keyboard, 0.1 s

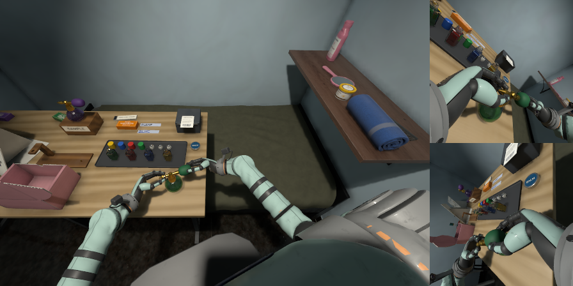R -90 559 333, -92 -5 -40, -36 57 74, 28, tips 14 16 105, 17 57 105, 4 58 105. L -176 556 293, 93 1 36, 35 -24 -91, 6, tips 11 -31 103, 20 -50 105, 5 -49 104. Base. Head -24 48. Camera 651, 2 77 63, 100 -2 0

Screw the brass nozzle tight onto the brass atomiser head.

R> x15 L> r1 x1 thumb 0 2 0 index 0 -2 0
